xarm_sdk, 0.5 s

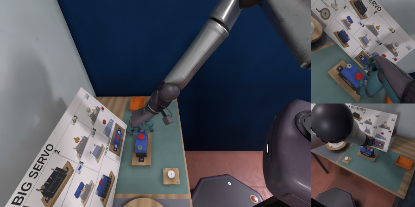R 533 148 104, 2 2 -100, 66 75 3, 19, tips 16 23 106, 17 70 108, 6 44 74, -10 40 66, -22 39 60. Base. Camera 257 384 616, 46 -57 -69, -79 -61 -3
arm.set_servo_cartesian([533.1, 148.4, 103.7, 178.4, -0.1, 138.8])
arm.set_gripper_position(168)
arm.move_thumb(16.4, 22.9, 106.1)
arm.move_index(16.8, 70.3, 107.8)
arm.move_middle(5.8, 43.5, 74.1)
arm.move_ring(-9.9, 40.4, 65.9)
arm.move_little(-21.7, 39.0, 60.0)
base.move(0.0, 0.0, 0.0)

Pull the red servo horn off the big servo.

arm.set_servo_cartesian([535.1, 146.9, 72.3, 178.4, -0.1, 138.8])
arm.set_gripper_position(174)
arm.move_thumb(16.4, 22.8, 106.1)
arm.move_index(16.9, 69.8, 107.4)
arm.move_middle(5.8, 43.5, 74.2)
arm.move_ring(-9.9, 40.2, 65.4)
arm.move_little(-21.5, 39.0, 60.1)
base.move(-0.1, 0.0, 0.0)
